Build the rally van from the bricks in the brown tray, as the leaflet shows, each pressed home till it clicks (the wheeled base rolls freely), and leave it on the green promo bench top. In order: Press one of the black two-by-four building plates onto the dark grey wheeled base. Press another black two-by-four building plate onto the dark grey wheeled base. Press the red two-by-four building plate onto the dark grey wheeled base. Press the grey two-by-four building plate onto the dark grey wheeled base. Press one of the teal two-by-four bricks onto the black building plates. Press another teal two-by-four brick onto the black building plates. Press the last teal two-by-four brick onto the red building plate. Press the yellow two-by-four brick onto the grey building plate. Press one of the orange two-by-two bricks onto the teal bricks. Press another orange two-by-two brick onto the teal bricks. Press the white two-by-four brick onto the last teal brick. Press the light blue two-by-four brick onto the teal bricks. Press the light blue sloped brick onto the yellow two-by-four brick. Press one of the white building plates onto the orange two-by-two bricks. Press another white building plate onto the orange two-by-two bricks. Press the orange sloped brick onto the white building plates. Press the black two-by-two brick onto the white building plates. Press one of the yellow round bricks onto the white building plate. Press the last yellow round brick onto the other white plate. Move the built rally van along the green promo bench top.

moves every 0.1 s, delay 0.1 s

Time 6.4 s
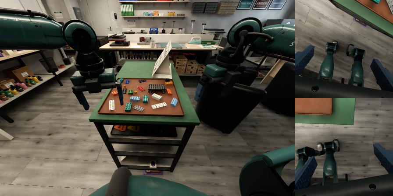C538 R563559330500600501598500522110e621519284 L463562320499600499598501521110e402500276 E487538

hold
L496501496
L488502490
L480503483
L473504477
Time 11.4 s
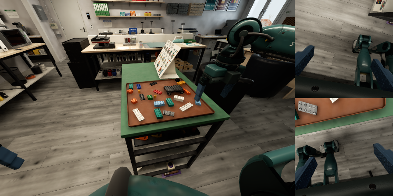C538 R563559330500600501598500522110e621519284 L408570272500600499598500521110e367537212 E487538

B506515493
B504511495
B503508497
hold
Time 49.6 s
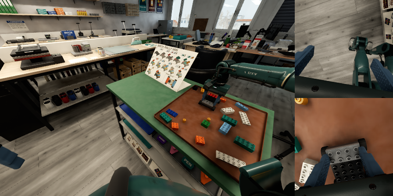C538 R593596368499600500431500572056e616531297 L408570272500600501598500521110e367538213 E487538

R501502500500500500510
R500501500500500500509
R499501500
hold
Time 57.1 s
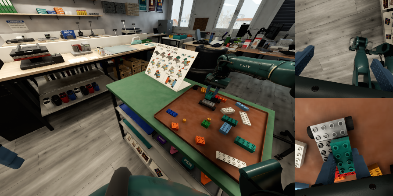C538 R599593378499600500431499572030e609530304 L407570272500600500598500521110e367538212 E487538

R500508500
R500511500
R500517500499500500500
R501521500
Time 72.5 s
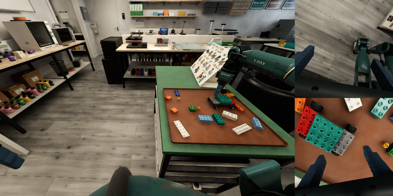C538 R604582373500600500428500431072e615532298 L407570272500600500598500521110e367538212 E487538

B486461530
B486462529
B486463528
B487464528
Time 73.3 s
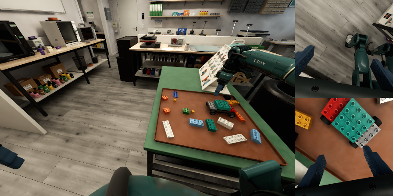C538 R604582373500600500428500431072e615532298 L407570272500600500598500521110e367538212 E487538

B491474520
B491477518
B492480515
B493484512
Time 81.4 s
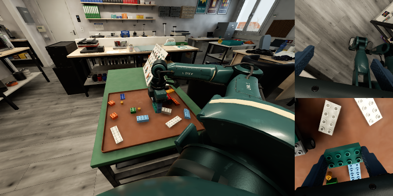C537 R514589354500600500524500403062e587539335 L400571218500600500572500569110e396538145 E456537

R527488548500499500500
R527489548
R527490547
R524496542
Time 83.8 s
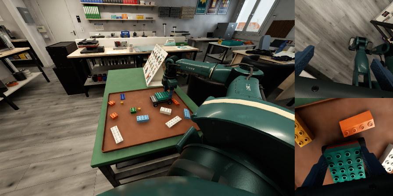C537 R534595389500600501525500403062e588540335 L400571218500600501572500569110e397538146 E456537

R502515500499500499500
hold
hold
hold
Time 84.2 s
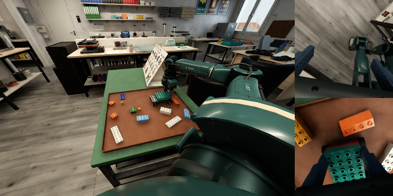C537 R534595389500600500525500403062e587540336 L400571218500600501572499569110e397538146 E456537

R503508500
R503502500500500499510
R502500500
R501500500
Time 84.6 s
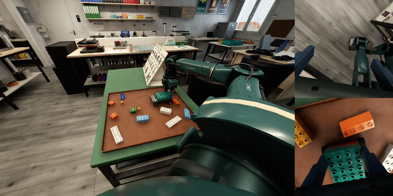C537 R535595388501600500525500403068e587540334 L400571217500600500572500569110e396538145 E456537

hold
R500498500
R500491500
R500482501500501500500
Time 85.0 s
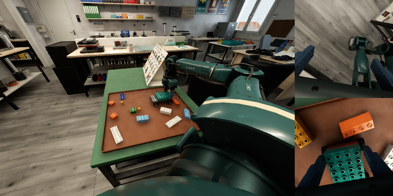C537 R535594388501600500525500403072e588540334 L400570217500600500572500569110e396538145 E456537

R501476506500509500500
R503476512500517500495
R504485516500524500500
R506495519501529500500
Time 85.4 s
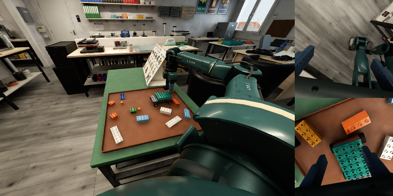C537 R536585391501600500508500400067e586539336 L400571217500600500572500569110e396538145 E456537

R506501520501531500500
R507502521501532500500
R506502521501532500500
R506502521501531500500
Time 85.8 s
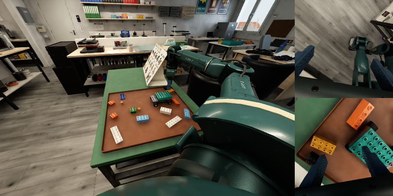C537 R538585400501600500462500408067e582539339 L400571217500600500572500569110e396538145 E456537

R506502520500531500500e487496506
R506503520500531500500
R506507519501528500500
R505513516501523500500
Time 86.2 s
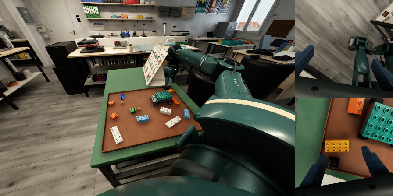C537 R541586409500600499424500435067e576538342 L400571217500600500572500569110e396538145 E456537

R503517509501514500500
R501518503
R500512500
hold
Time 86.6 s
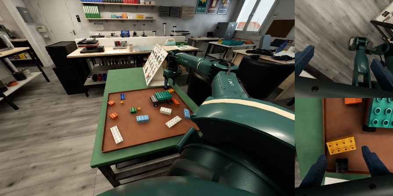C537 R542593412500600500414500449067e573539344 L400571217500600500572500569110e396538145 E456537

hold
hold
R503508500
R505515500
R505518500
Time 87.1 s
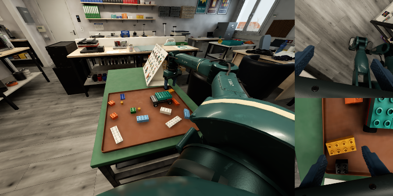C537 R542595412500600500414500449067e574540344 L400571217500600500572500569110e396538145 E456537

R502517500500499500500
R500510500
hold
R500500500
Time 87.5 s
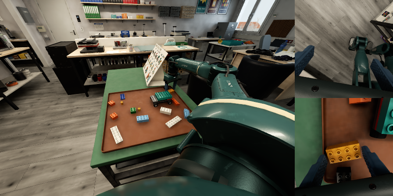C537 R543601412500600500415500448067e574541343 L400571217500600500572500569110e396538145 E456537

R500500500500500500460
R500500500500500500460
R500500500500500500460
R500500500500500500460
R500500500500500500490
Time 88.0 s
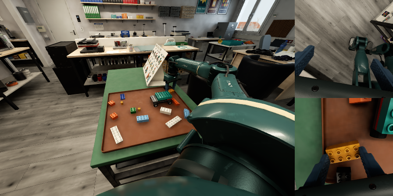C537 R543601412500600500415500448057e574541343 L400571217500600500572500569110e396538145 E456537

R500500500500500500490
R500500500500500500490
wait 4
R500490500
R499477500
R497463498500498500500
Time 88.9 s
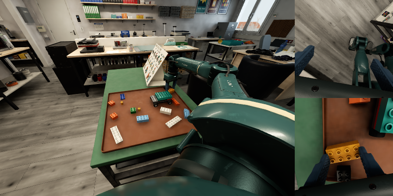C537 R543598412500600500415500448056e574541343 L400571217500600500572500569110e396538145 E456537

R494456494500493500500
R485462485500482500500
R476474477499472500500
R470485473499467500500
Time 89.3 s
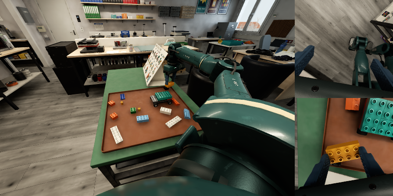C537 R539582408500600501426500433056e575538343 L400571217500600500572500569110e396538145 E456537

R470493472499467500500
R471496472499467500500
R471496473499466500500e499497500
R470496473499466500500e497494501
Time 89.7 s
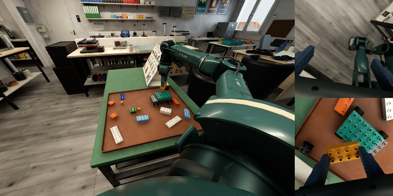C537 R526578396500600501468501405056e577537342 L400571217500600500572500569110e396538145 E456537

R470496472499467501500
R473501474499469501500
R477507478499474500500
R486514487500484500500
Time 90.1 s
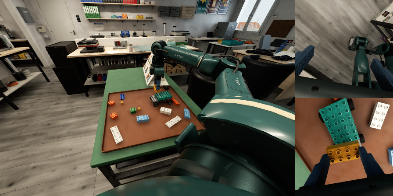C537 R514578384500600500515500401056e576536342 L400571217500600500572500569110e396538145 E456537

R495518496
R500513500
R500505500
R500500500500500500500
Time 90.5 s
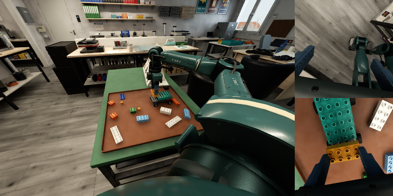C537 R511583382500600500524500403056e575537343 L400570217500600500572500569110e396538145 E456537

hold
hold
R498504499
R496508499500499500500
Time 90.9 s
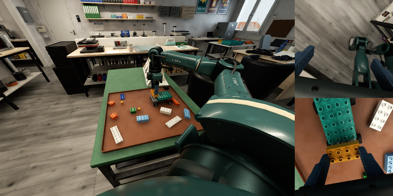C537 R512583382500600500524500403056e575537343 L400571217500600500572500569110e396538145 E456537

R497511499
R500512500
R502510500
R502508500
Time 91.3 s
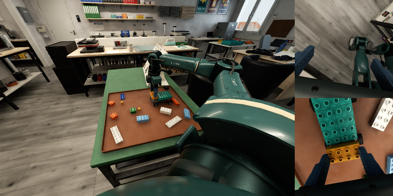C537 R511588382500600500525500403056e575538343 L400571217500600500572500569110e396538145 E456537

R502506500
R501506500
R500508500
R500512500499500499500
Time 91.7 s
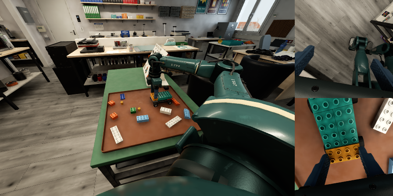C537 R511591382500600500525501403056e576539343 L400571217500600500572500569110e396538145 E456537

R501516500
R502520500
R503518500
hold
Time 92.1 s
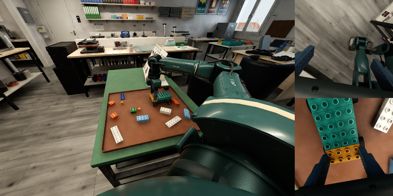C537 R511592383500600501525501403057e575539344 L400571218500600501572500569110e396538146 E456537

hold
hold
R503509501
R503502501499500499510
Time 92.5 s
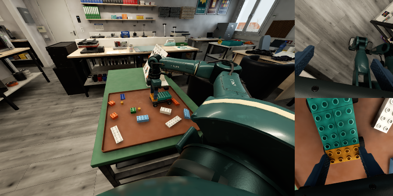C537 R511592383500600500525501403056e575539344 L400571218500600501572500569110e396538146 E456537

R502500500500500499509
hold
hold
R500498501
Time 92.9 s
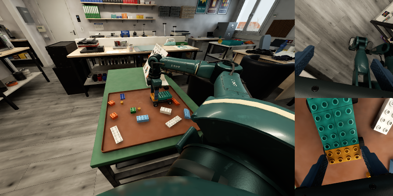C537 R511592382501600501525500403065e576539342 L400570217500600500572500569110e396538145 E456537

R499489500
R495481498500499500476
R480485489500495500500
R463495480499491500500
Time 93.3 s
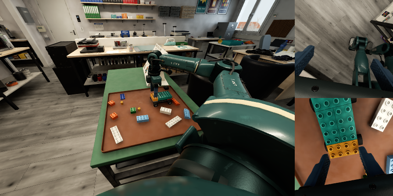C537 R510587381501600501527500404052e575538343 L400570217500600500572500569110e396538145 E456537

R453504474499488500500e472496512
R449508472500486500500e468496512
R447509471500486501500e462498512
R446510470500486501500e457501511
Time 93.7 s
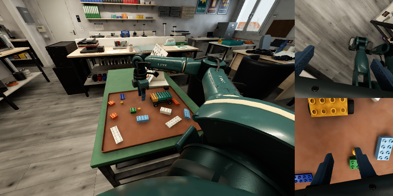C537 R489588370501600500544500410041e563537348 L400571217500600500572500569110e396538145 E456537

R447510471500487500500e457500508
R448510471500487500500
R450509472500487501500
R455508475500488501500
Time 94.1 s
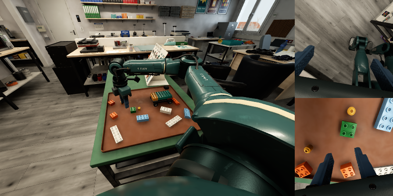C537 R466591357501600500561500421041e544536352 L400570217500600500572500569110e396538145 E456537

R466506481500491501500
R477504487500494500500
R489503494500497500500
hold
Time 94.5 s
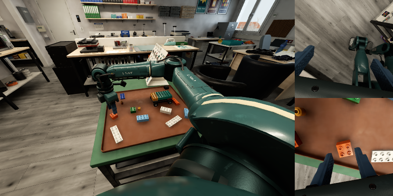C537 R453594349501600500570500429041e529537351 L400570217500600500572500569110e396538145 E456537

R500500500
hold
R500501500
R501505500
R501511499
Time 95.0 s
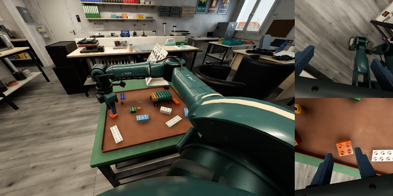C537 R453594349500600500571500429041e528537351 L400570217500600500572500569110e396538145 E456537

R501516498
R501518498
R500516499
R500512500
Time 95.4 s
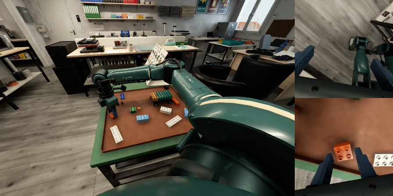C537 R453600349500600500571500429041e528540351 L400570217500600500572500569110e396538145 E456537

R500507500
hold
hold
R500500500500499500460
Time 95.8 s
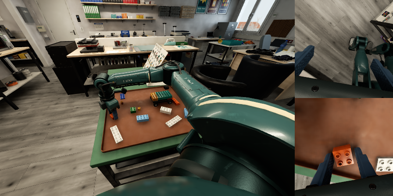C537 R453604349500600500570500429041e528542351 L400570217500600500572500569110e396538145 E456537

R500500500500499500460
R500500500500500500462
hold
hold
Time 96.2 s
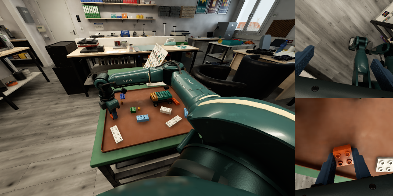C537 R453604349500600500571500429030e528542351 L400570217500600500572500569110e396538145 E456537

hold
R500490500
R502479501
R511471507500503501500
R524471514500505500500
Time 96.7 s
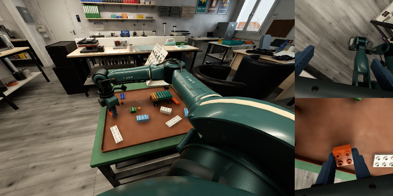C537 R454598349500600500571500429030e529540351 L400570217500600500572500569110e396538145 E456537

R537478521500508500500
R546487526499510500500e546492499
R551492529499511500500
R552492529500511499500
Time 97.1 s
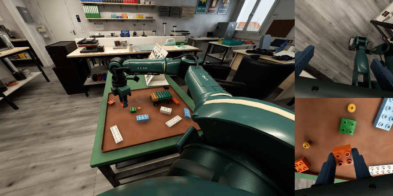C537 R471589359499600500561501421030e544536352 L400570217500600500572500569110e396538145 E456537

R551492528500511499500
R551491529500511500500
R552492529500510500500
R551492529500510499500
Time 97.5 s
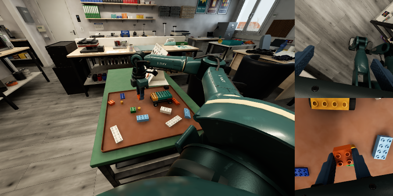C537 R493586372499600500547500412030e563536348 L400570217500600500572500569110e396538145 E456537

R551492529500511499500e529498487
R550491529500511499500
R548492527500510500500
R542495524500509500500
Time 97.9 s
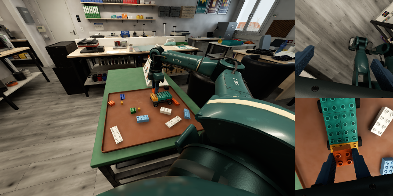C537 R515583384500600499533500405030e576537342 L400571218500600500572500569110e396538145 E456537

R528503516501506499500
R513511507501503499500
R504510502
R501503501
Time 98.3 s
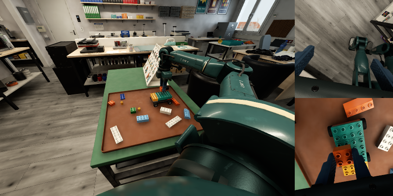C537 R526585390500600500525500403030e581538339 L400571217500600500572500569110e396538145 E456537

hold
hold
R499504500
R500508499500500499500
R500508499
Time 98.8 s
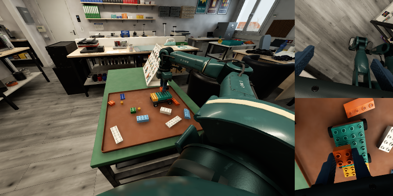C537 R526586390500600500525500403030e581538339 L400571217500600500572500569110e396538145 E456537

R500506500
R500505500
R500505500
R500507500
